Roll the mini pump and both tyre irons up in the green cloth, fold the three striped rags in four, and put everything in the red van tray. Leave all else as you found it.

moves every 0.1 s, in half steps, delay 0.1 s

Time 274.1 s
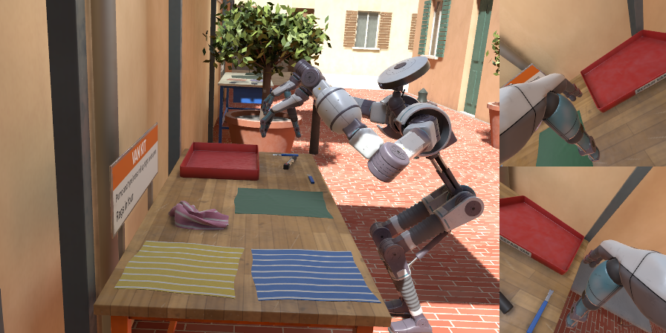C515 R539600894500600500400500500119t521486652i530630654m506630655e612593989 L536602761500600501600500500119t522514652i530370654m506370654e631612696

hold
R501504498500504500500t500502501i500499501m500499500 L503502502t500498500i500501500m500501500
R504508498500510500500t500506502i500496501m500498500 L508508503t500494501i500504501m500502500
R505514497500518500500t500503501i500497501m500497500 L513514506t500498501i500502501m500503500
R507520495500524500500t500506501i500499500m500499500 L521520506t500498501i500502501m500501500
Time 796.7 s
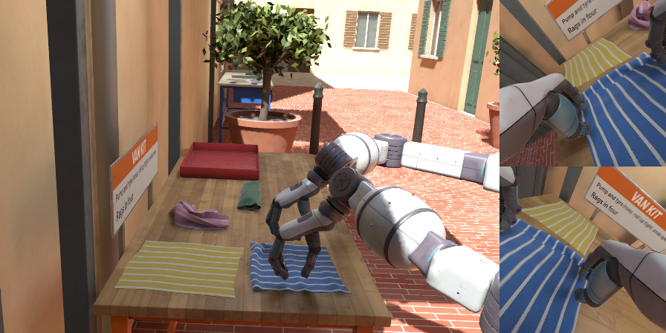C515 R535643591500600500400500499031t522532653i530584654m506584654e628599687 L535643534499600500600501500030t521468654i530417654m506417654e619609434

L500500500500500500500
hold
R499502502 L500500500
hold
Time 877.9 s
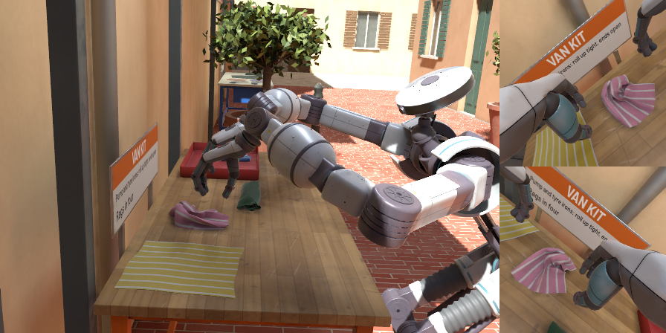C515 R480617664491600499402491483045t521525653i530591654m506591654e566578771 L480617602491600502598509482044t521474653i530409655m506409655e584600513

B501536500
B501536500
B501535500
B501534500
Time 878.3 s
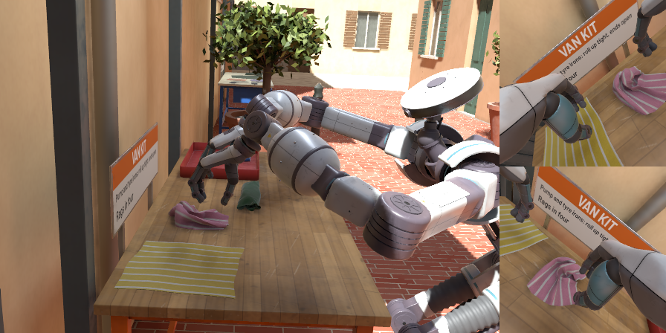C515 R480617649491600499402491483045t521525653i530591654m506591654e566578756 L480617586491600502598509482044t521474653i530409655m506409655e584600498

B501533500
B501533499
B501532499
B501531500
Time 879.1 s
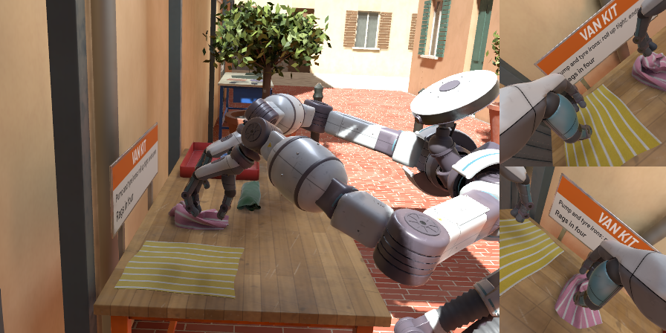C515 R479617621491600499402491483045t521525653i530591654m506591654e565578728 L479617559491600502598509482044t521474653i530409655m506409655e583600470

B501526500
B501526500
B501525500
B500523500
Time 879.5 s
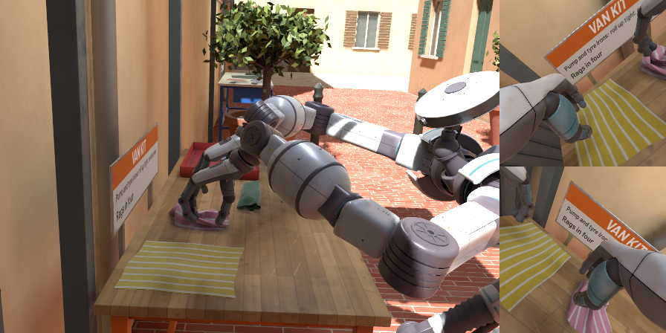C515 R479617610491600499402491483045t521525653i530591654m506591654e565578717 L479617548491600502598509482044t521474653i530409655m506409655e583600459

B500522500
B501521500
B501521500
B501520500
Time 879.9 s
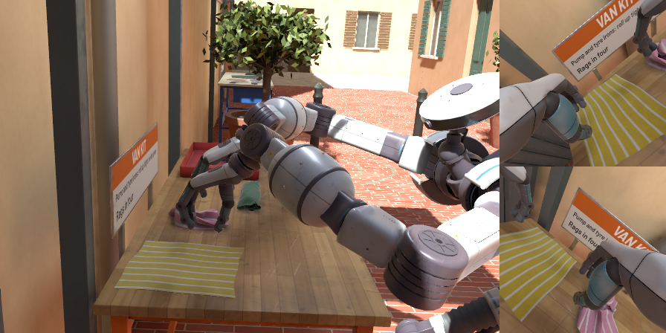C515 R479617601491600499402491483045t521525653i530591654m506591654e565578707 L479617538491600501598509482044t521474653i530409655m506409655e583600450

B500518500
B500517500
B500516500
B501514499
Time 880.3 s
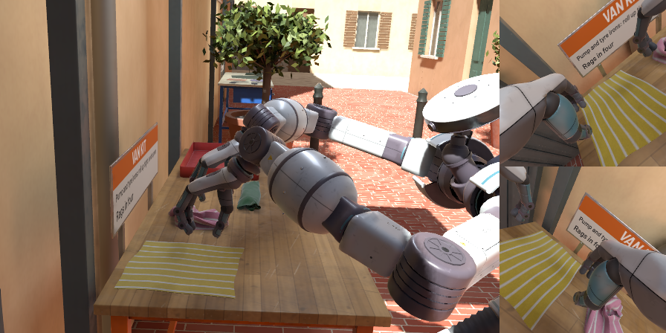C515 R479617593491600499402491483045t521525653i530591654m506591654e565578700 L479617530491600502598509482044t521474653i530409655m506409655e583600442

B501513500
B500512500
B500511500
B500510500
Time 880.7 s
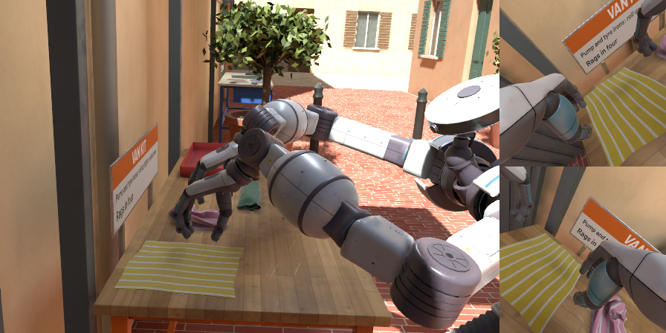C515 R479617588491600499402491483045t521525653i530591654m506591654e565578694 L478618525491600502598509482044t521474653i530409655m506409655e582600437

B500508500
B500507500
B501506500
B501505500
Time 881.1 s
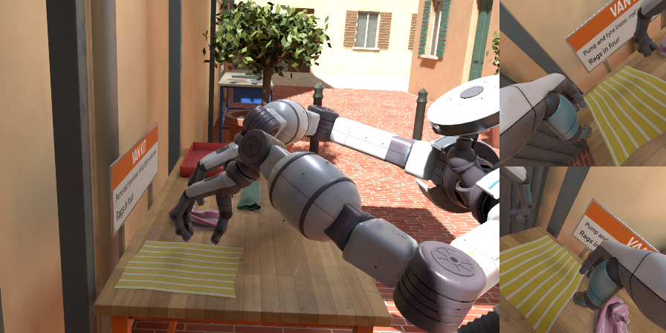C515 R479617585491600499402491483045t521525653i530591654m506591654e565578691 L478617522491600502598509482044t521474653i530409655m506409655e582600433

B500503500
B500502500
hold
hold
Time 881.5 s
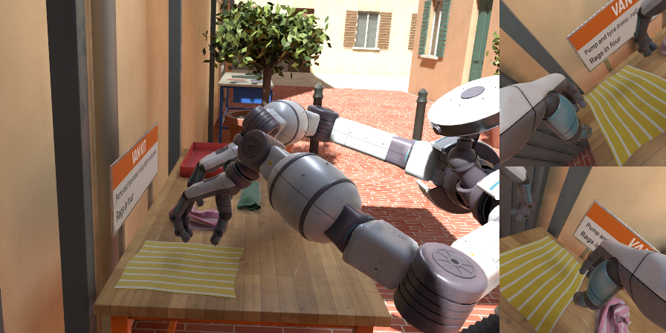C515 R479617584491600499402491483045t521525653i530591654m506591654e565578690 L478617521491600502598509482044t521474653i530409655m506409655e582600432

hold
R493514502500502500500 L493514502
R486530504501506498500 L483530505500498497500
R478548508500508497500 L471548508500494497500
R473560512500510497500 L464558510500494497500
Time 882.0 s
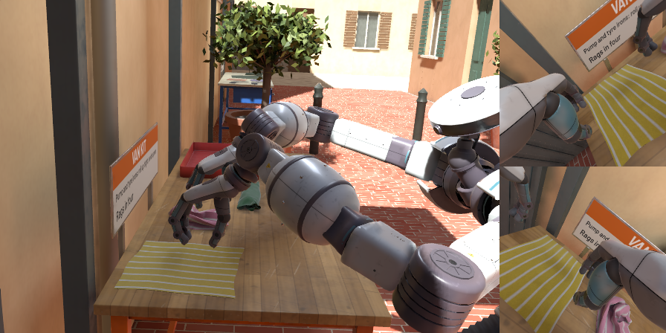C515 R477621584492600499401492486045t521525653i530591654m506591654e563581689 L476621522492600501598508483044t521474653i530409655m506409655e580602435

R473562512501512496500e490520490 L466560511500494497500
R474558510501512496500e488518486 L470556509498494496500
R479550507500512497500e488520486 L474550507500494497500
R482548506500512497500e490516487 L477546507500492497500
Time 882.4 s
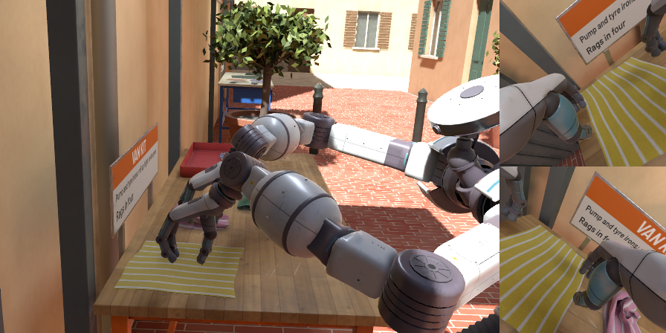C515 R471634587496600500400496495045t521525653i530591654m506591654e561586687 L469634524495600501599505488044t521474653i530409655m506409655e576607439

R485540506500514497500e491512488 L479540507500492497500
R488534506500512497500 L485536506500494497500
R493528502501508498500 L490530503500496497500e494504508
R496524499501504498500 L494524501
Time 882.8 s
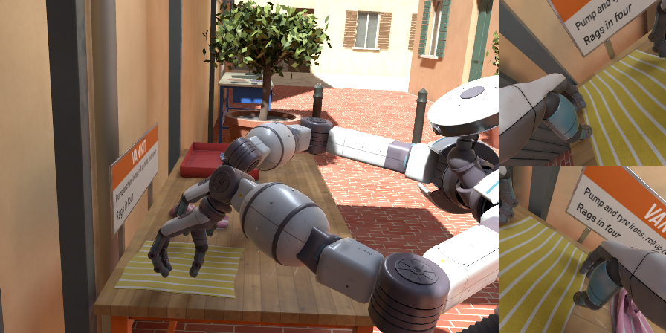C515 R468643588498600500400498504045t521525653i530591654m506591654e559589684 L465643525498600500600502493044t521474653i530409655m506409655e573609442

R497522500 L497522500
R497522500 L497522500
R497520500 L497520500
R499516502 L499518502
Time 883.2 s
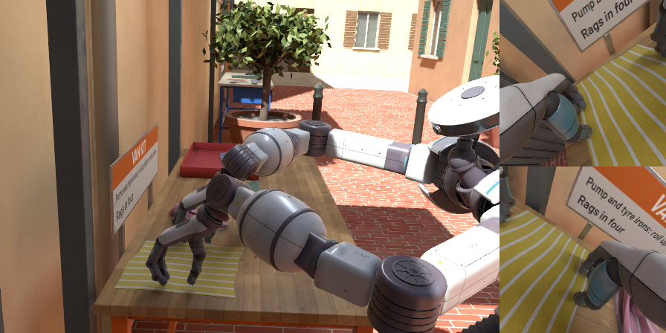C515 R467648588499600500400499505045t521525653i530591654m506591654e559592684 L464648525498600500600502493044t521474653i530409655m506409655e573611443

R499512502 L499514502
R499510502 L499510502
hold
R500504500 L500504500
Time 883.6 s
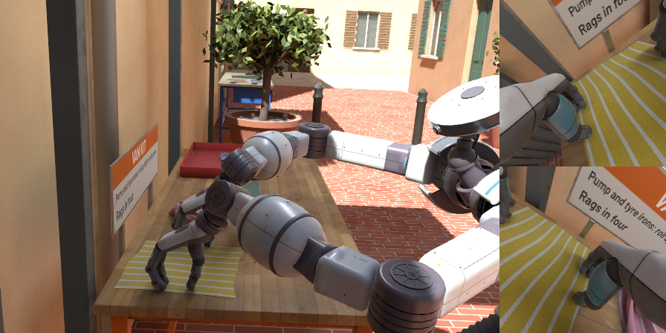C515 R467650588499600500400499505045t521525653i530591654m506591654e559593684 L464650525498600500600502493044t521474653i530409655m506409655e573612443

Lt501501500
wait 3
Rt500502500i500498500m500498500 Lt501500500i500501500
R498504499t501504500i500499500m500499500 L498504499t501496500i500503500m500502500
Rt501506500i500498500m500499500
Rm500499500 Lt501495500
Rt500504500i500498500 Lt500496500i500502500m500502500
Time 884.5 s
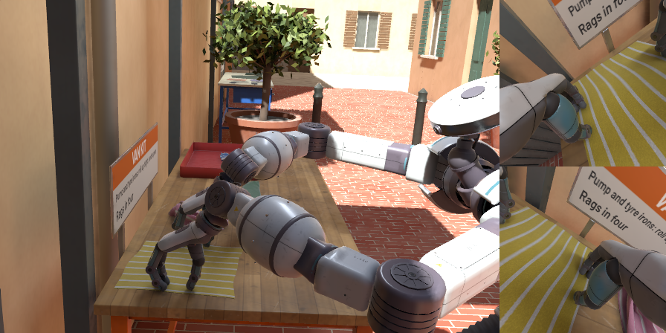C515 R467650588499600500400499505040t521529653i530589654m506590654e559593684 L464651525498600500600502493040t521472653i530412655m506411654e573612443

Rt500503500i500498500m500498500 L497504500t500496500i500502500
R497506500t500503500i500498500 Li500503500m500502500
Rt500503500i500498500m500498500 L497504500t500496499m500502499
Rt500504500i500498500m500498500 L497504500i500502499m500502499
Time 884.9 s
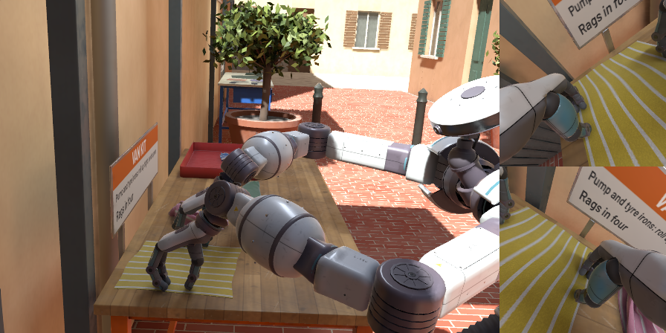C515 R467650588499600500400499505035t521531653i530587654m506588654e558593683 L464650525498600500600502493034t521469653i530415655m506413654e573612443

R497506500t500504499i500498500m500498500 Lt500497500i500502500m500502500
Ri500498500m500498500 L497502500t500498500i500501500
R497504500t500503500i500498500m500498500
R497504500t500502500 Lt500497500i500502500m500502500
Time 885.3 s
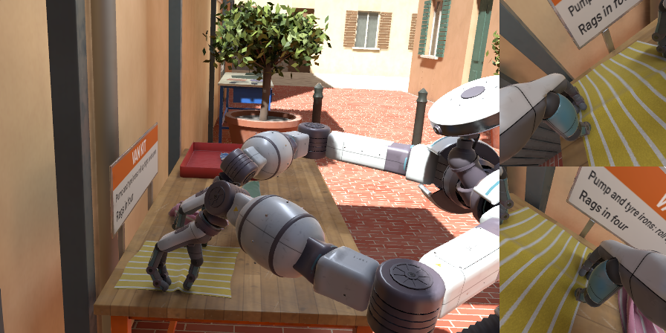C515 R467650588499600500400499505029t521535652i530584654m506585654e558593683 L464651525498600500600502493030t521466653i530417654m506415654e573612443

Rm500498500
Rt500502500i500498500
Rt500502500m500498500 L497504500t500497500i500502500m500502500
Rt500503500
R497504500i500499500m500498500 Lm500502500
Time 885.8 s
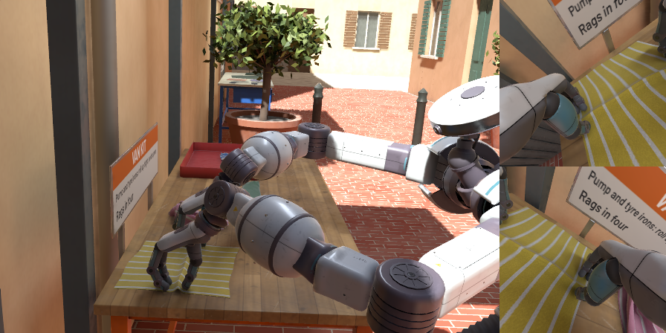C515 R467650588499600500400499505024t521537653i530582654m506582654e558593683 L463651525498600500600502493024t521464653i530420654m506418654e573612443

Rt500499500m500499500 Lt500497500i500502500m500502500
Rt500500501i500497500m500497500
Rt500501500i500499500m500499500 Lt500497499i500502499m500502500
Rt500499500m500499500 Lt500496499i500502500
Rt500499500 Lm500502500
Rt500504500i500498500m500499500 Li500501500
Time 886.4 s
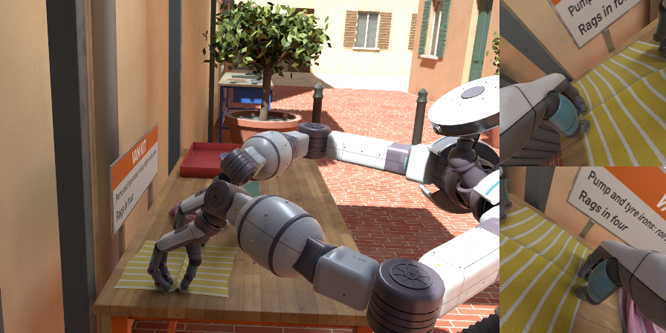C515 R466650588499600500400499505022t521538653i530580654m506580654e558593683 L463651525498600500600502493017t521460652i530423654m506422654e573612443

Rt500499500i500499500 L498502499
R500504500 Lt501500500
R503504500t500496500i500502500m500502500 L500502500t500503500i500497500m500498500
Rt500494501i500503500m500503500 L503502500t500506501i500495501m500496501
R506504499 L506502499i500497500m500497500
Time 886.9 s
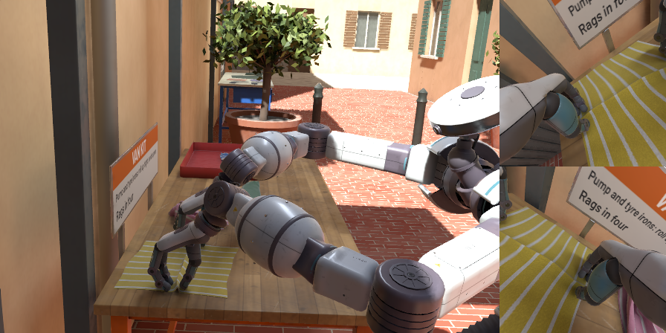C515 R467650588499600500400499505023t521537653i530580654m506581654e558593684 L463651525498600500600502493020t521461652i530421654m506420654e573612443

R506504499t500492501i500504500m500503500 L506502499t500509501i500494500m500495500
R506504499i500502500m500502500 L506504499t500506501i500498500m500498500
R506506499t501490500i500504500m500504500 L504504501t500509501i500496501m500496501
R506506499t501493500i500501500m500502500 L504504501m500498500
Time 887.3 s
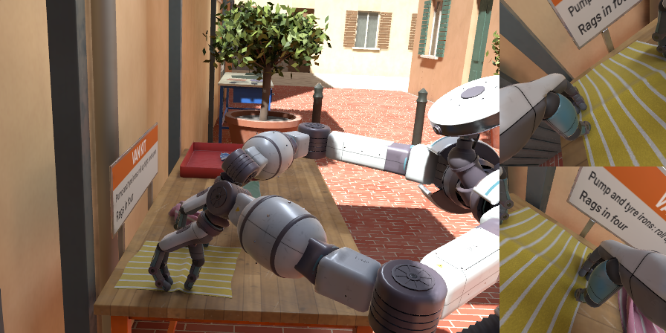C515 R468650588499600500400499505032t521531653i530584654m506584654e559593684 L465650525498600500600502493030t521467653i530416655m506416655e574612442

R506506499t501491500i500504500m500504500 L506504499t500511500i500495500m500495500
R506504499t500493501 Lt500506501i500499500m500499500
R506504499t500492501i500504500m500504500 L503504500t500508500i500497500m500497500
L503504500t500507500i500497500m500497500
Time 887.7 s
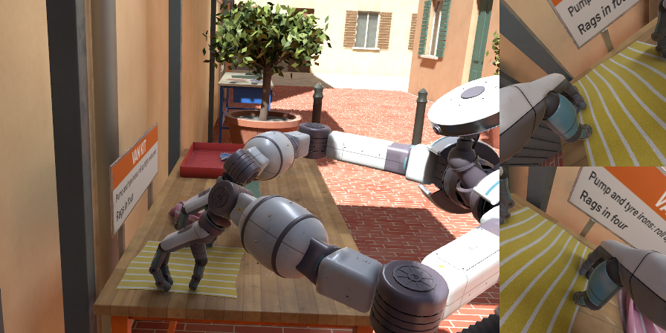C515 R469650588499600500400499505044t521524653i530588654m506588654e559593684 L466650525498600500600502493040t521474653i530413655m506413655e574612442

hold
Rt500497500
Rt500499500
Lt501501500i500501500m500501500
Rt501500500 Lt501495500i500504500m500502500
R500500500t500501500 L500500500t501494500
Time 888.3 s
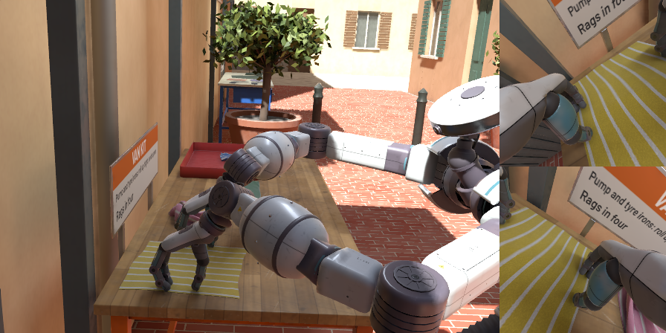C515 R469650588499600500400499505047t521522653i530589654m506590654e559593684 L466651525498600500600502493046t521477653i530412655m506411655e574612442

R500496500t500502500e502490501 L498494499
R497492500t500503500i500499500m500499500 L496490499t500496500i500502500m500502500
R493488499t500505500i500497500m500498500 L493488499t500501500i500496500m500498500
R490492500t500501500i500501500m501500500 L489492501
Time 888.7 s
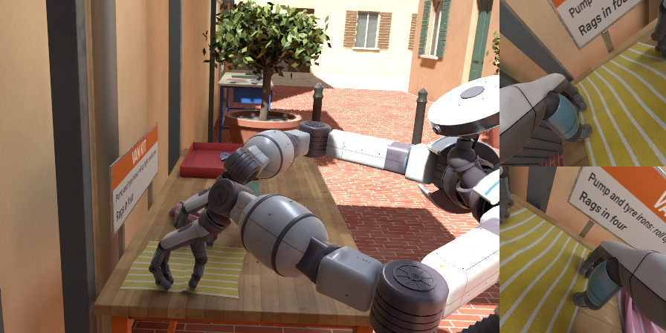C515 R469649588499600500400499505042t521526653i530588654m506589654e559591684 L465649525498600500600502493038t522472653i530414655m506413655e574612442

R492498501t500501500i500501500m500501500
L494500501
hold
hold
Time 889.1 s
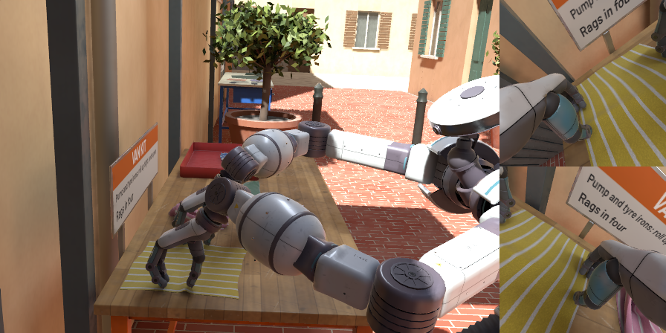C515 R467648588499600500400499505043t521526653i530589654m506590654e559591684 L464648525498600500600502493043t522474653i530410655m506410655e573612443

hold
R500502500 L500502500
R500506500 L500506500
R500508500 L503510500
R500510500 L503510500
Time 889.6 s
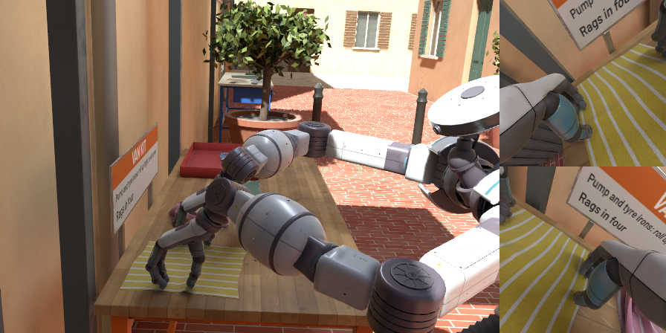C515 R468649588499600500400499505043t521526653i530589654m506590654e559592684 L464649525498600500600502493043t522474653i530410655m506410655e573612443

R500508500 L503508500
R500506500 L503506500
hold
hold
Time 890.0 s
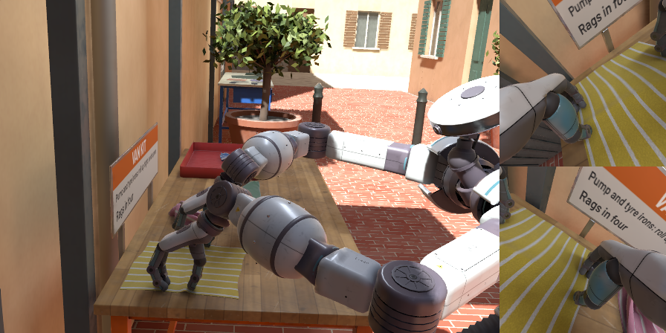C515 R468650588499600500400499505042t522527653i530589654m506590654e559592684 L465650525498600500600502493043t522473653i530410655m506410655e574613442

hold
Li500501500m500501500
Rt500504500i500498500m500499500 Lt500496500i500504500m500502500
Rt500501500i500499500
Ri500501500m500499500 Lt500495499i500503499
Rt500503500i500499500m500499500 Li500502499m500502499
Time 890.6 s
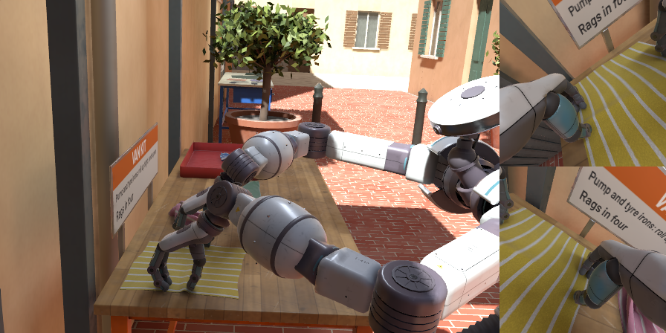C515 R468650588499600500400499505040t521528653i530588654m506589654e559592684 L465651525498600500600502493036t522470653i530414654m506412655e574613442

Rt500501500i500499500m500499500 Lt500497500i500502500
Ri500501500
Rt500504500i500498500m500498500
Rt500501500i500499500m500499500 Lt499502501i500498500m500501501
Rt500501500i500499500 Lt499503501i500498500
Rt500504499i500498500m500498500 Lt500501500i500501500m500502500
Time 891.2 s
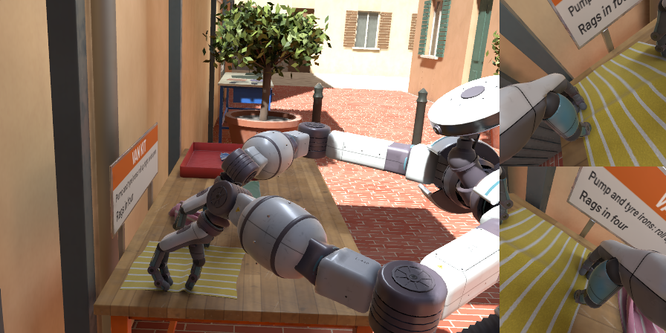C515 R468650588499600500400499505037t521530653i530587654m506587654e559592684 L465650525498600500600502493033t522468653i530415654m506414654e574613442

Rt500502500m500497500 Lt500498500m499500500
Ri500499500m500499500 Lt500495499i500503499m500501499
Rt500504500i500498500m500499500
Rt500502500m500497500 Li500502500m500501500
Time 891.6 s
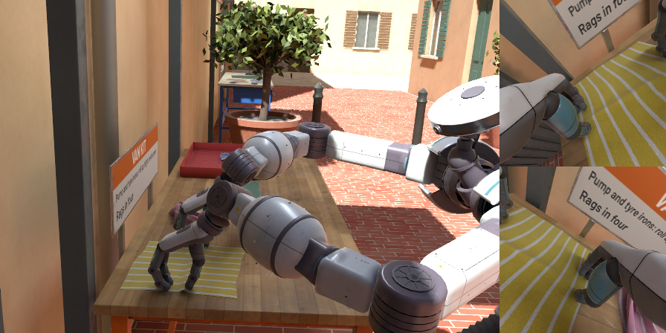C515 R468650588499600500400499505033t521532653i530585654m506585654e559592684 L465651525498600500600502493028t522465653i530418654m506415654e574613442

Rt500501500i500499500m500499500
Rt500504500i500498500m500499500
Rt500501500m500499500 Lt500498500
Rt500502500i500499500 Li500501500m500501500
Rt500499500
Rt500502500i500498500m500498500 Lt500499500i500501500m500501500
Rt500503500i500499500m500499500 Lt500499500i500501500m500501500
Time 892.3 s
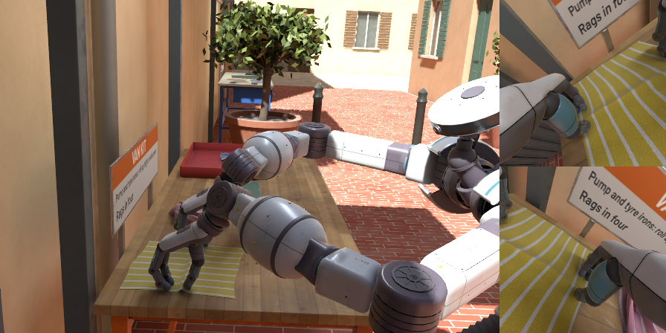C515 R468650588499600500400499505025t521535653i530581654m506581654e559592684 L465651525498600500600502493023t522462652i530420654m506417654e574613442

Rt500501500 Li500501500m500501500
Rt500501500 Lt500499500i500501500m500501500
Rt501504499i500498500m500498500 Lt500498500i500501500m500501500
Rt500501500i500501500m499500500 Lt500502501i500500501m500502501
Rt500504500i500498500m500499500 Li500499500m500499500
Rt500500501i500499500m500499500 Lt500498500i500502500m500501500
Rt500501500i501500500m500499500 Lt500496499i500503499m500502499
Rt500504499i500498500m500498500
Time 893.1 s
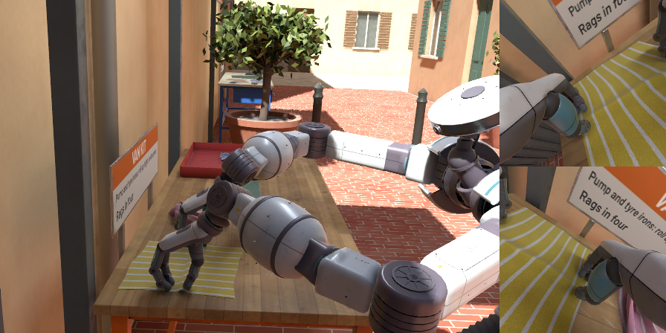C515 R468650588499600500400499505022t521537653i530580654m506579654e559592684 L465650525498600500600502493021t522462653i530421654m506419654e574613442

Rt500501500i500501500m500501500
Rt500504499i500499500m500499500 Li500501500
Rt500499500i500499500 Lt499503501i500498501m500500501
Rt500498500m500499500 Lm500499501
Rt500497501 Lt500498500i500501500m500501500
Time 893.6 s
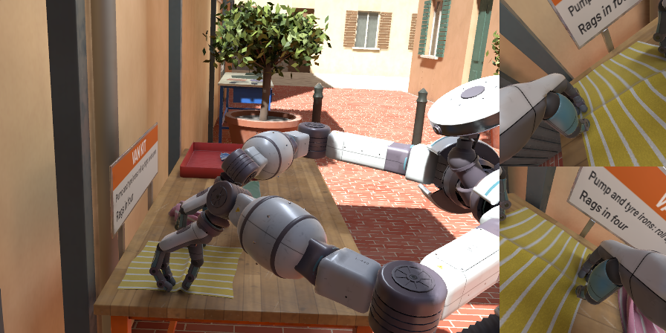C515 R468650588499600500400499505018t521539653i530578654m506578654e559593684 L465651525498600500600502493019t521461653i530422654m506420655e574613442

Rt500497501 Li500503499
hold
Rt500497501 Lt500499500i500501500m500501500
Li500499500
R500502500t500495500i500501500m500501500 Lt500501500
R500498500t500495500 L499496502t500503500i500498500m500499500
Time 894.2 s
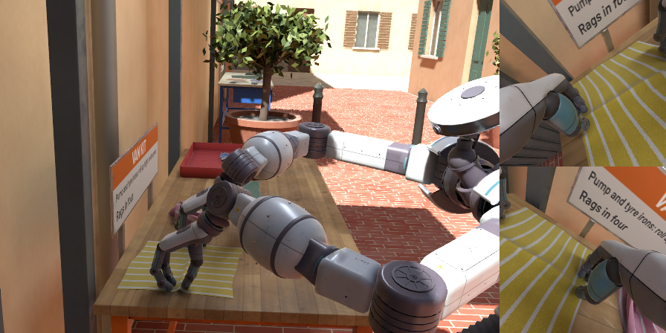C515 R468650588499600500400499505020t521538653i530578654m506578654e559592684 L465651525498600500600502493015t522458653i530424654m506422654e574613442

R500494500t500494500i500503500m500503500 L499492502t500506501i500496501m500497500
R500490500t500495500i500503500m500504500 L500490500498500499500t500507501i500494501m500496500
R500490500498500499500t500498500i500504500m500504500 L500492500
Rt500499500i500504500m500504500 L499494502500500497500t500506500i500495500m500496500
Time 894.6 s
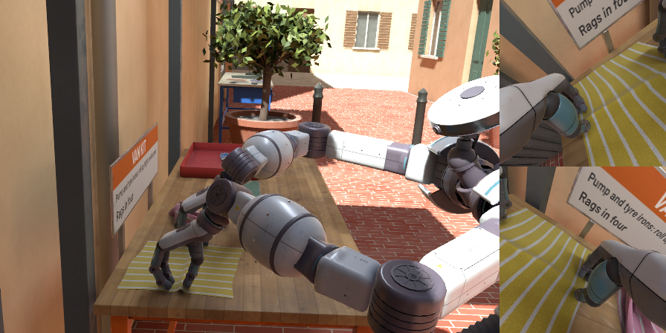C515 R468649588499600500400499505030t521531653i530581654m506582654e559592684 L465649525499600500600501493026t522464653i530419655m506418654e573612443

R500498500501500498500m500503500 L497496500t500502500i500498500m500498500
R500500497501500498500t500497500i500504500m500504500 L496498502t500505500i500496500m500496500
L496500502t500502500i500498500m500498500
R501500498t500496500i500504500m500504500 L497500500501500498500t500505500i500496500m500496500
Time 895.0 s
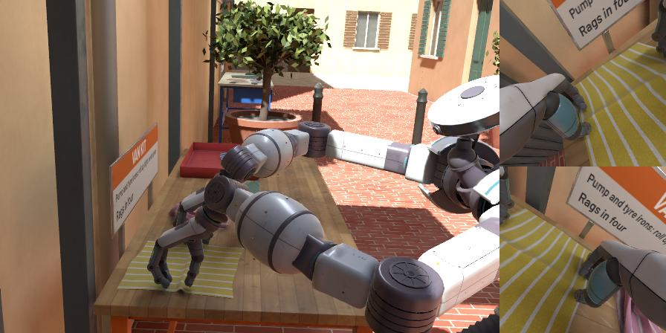C515 R468648588500600500400500505036t521530653i530586654m506587654e558592683 L464648526500600500600500493035t521469653i530414655m506414654e572612444

Rm500502500 Li500497500
hold
L500500500m500499500
R500500500500500497500
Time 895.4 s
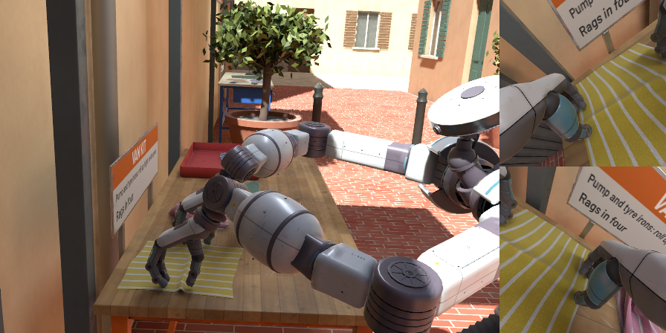C515 R468648588500600500400500505042t521527653i530589654m506589654e558592683 L464648526501600500600499493041t521473653i530411655m506411654e572612444

hold
R500500500500500500500
hold
R500502500 L500502500
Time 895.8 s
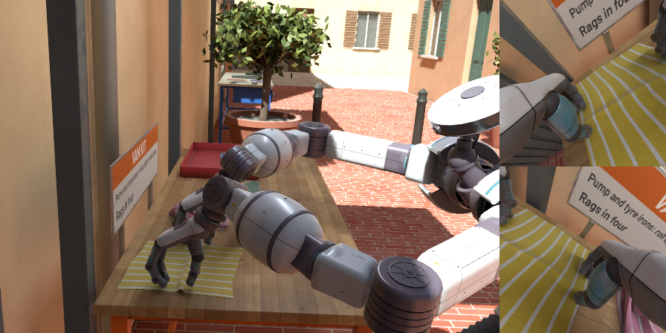C515 R468648588501600500400501505042t521527653i530589654m506589654e558592683 L464648526501600500600499493042t521473653i530411655m506411654e572612444

R500504500 L500504500
R500506500 L500506500
R500506500 L500506500
R500506500 L500506500
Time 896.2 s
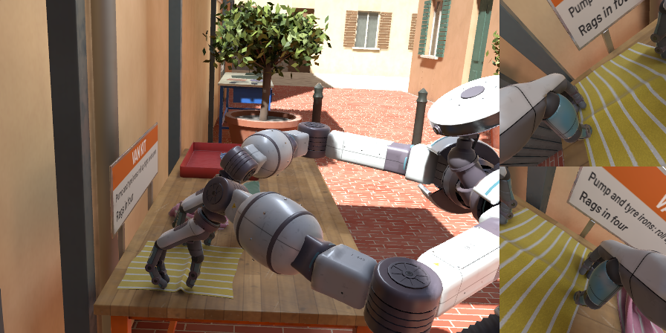C515 R468649588501600500400501505042t521527653i530589654m506589654e558592683 L464649526501600500600499493042t521473653i530411655m506411654e572612444

R500506500 L500506500
R500506500 L500508500
R500506500 L500508500
R500504500
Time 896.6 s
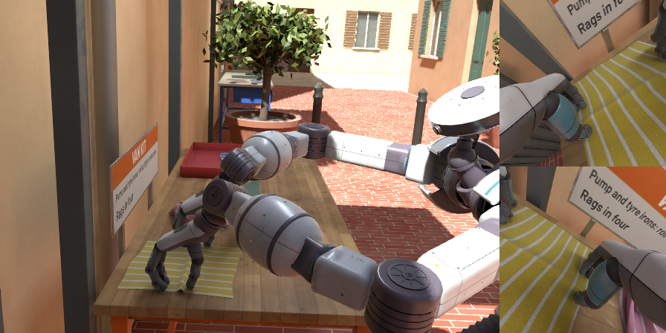C515 R468650588501600500400501505042t521527653i530589654m506589654e558593683 L464650526500600500600500493042t521473653i530411655m506411654e572613444

R500504500t501500500
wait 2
Rt501501500i500501500 Lt500498500i500501500
R498504499t501504500i500498500m500499500 Lt500495499i500503500m500501500
Rt501508499i500496500m500498500 Lt501492499i500505500m500502500
Li500505499
Rt500506499i500496500m500498500 Lt500495499m500502499
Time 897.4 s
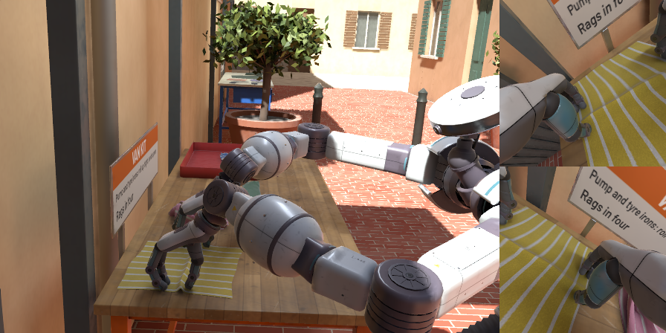C515 R468650587501600500400501505035t522532653i530587654m506588654e558593683 L464650526500600500600500493034t522467653i530414655m506412654e572613444

Rm500497500 L497504500t500496499i500503499m500503499
Rt500503500i500497500 Lm500502500
R499504502t500503500i500497500m500498500
Rt500503500m500498500 Li500501500m500501500
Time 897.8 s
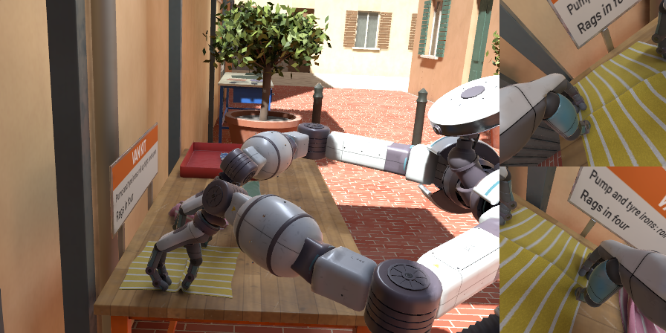C515 R468650587500600500400500505027t522536652i530584654m506585654e558593683 L463651526500600500600500493026t522463652i530417653m506415654e572613444

Rt500503500i500497500m500497500 Li500502500m500501500
Ri500497499 Lt500499500
R497504500t500503499i500497499m500497499 L497502500m500501500
Ri500497500m500498500 Lt500499500
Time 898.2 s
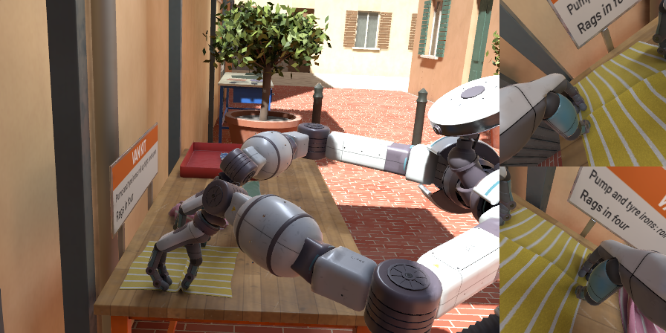C515 R467650588500600500400500505021t522539652i530580654m506582654e558593683 L463651526500600500600500493024t522462652i530419653m506416654e572613444

Ri500498500 Lt500499500i500501500
Rt500501500m500499500 L498502499m500501500
Ri500499500 Lt500499500
Rt500501500i500499500m500499500 Li500501500
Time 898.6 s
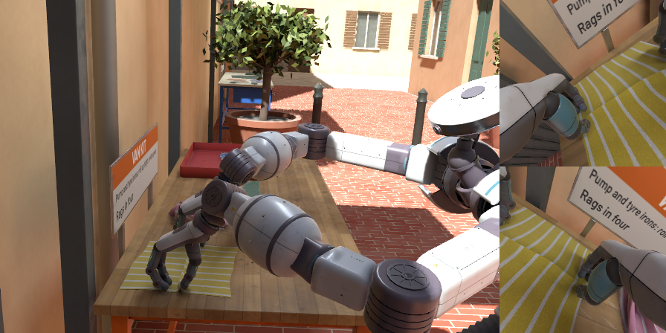C515 R467650588500600500400500505017t522542651i530578654m506580654e558593683 L463651526500600500600500493022t522461652i530420653m506417653e572613444

Rm500499500 Lt499499500
Rt500501500i500499500 Lm500501500
Ri500499500m500499500 Lt500499500i500501500
Rt500501500 Lt500499500
Rt500503500i500498500m500499500 Lt500497500i500502500m500501500
Rt500504499i500496499m500498500 Lt500496499i500503499m500502500
R500504500500500500500t500504499m500498500 Lt500496499i500503499
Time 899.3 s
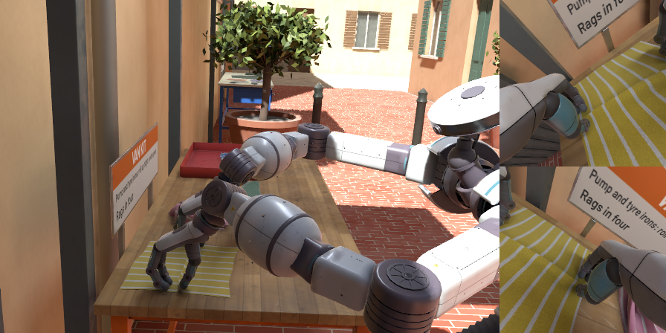C515 R467650588500600500400500505012t522544651i530576654m506578654e558593683 L463651526500600500600500493018t522459652i530422653m506419653e572613444

Rt500504499i500497499m500498499 L500502500499500502500t500496499i500503500m500502500
R500502500500500503500 L502502501
Rm500499500 L502502501500500503500
R502502501i500499500 Lt500498500i500502500m500502500
